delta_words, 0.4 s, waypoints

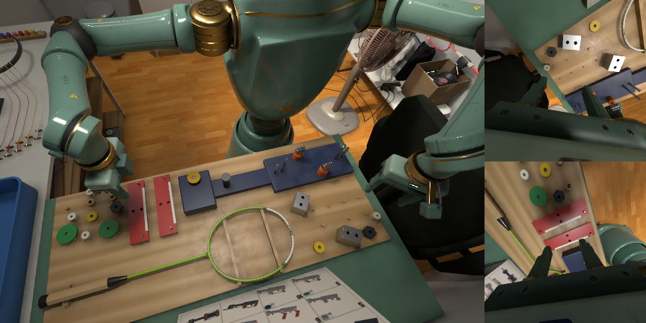R -270 539 236, 1 100 1, -10 -1 100, 53. L 366 524 209, 1 100 1, -89 0 45, 68. Base. Camera 733, 3 87 49, 100 -3 0

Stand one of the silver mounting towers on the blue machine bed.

R left 29 down 2 near 17 tipaway 0 L left 33 down 121 near 67 tipnear 1 ccw 9 B500500500
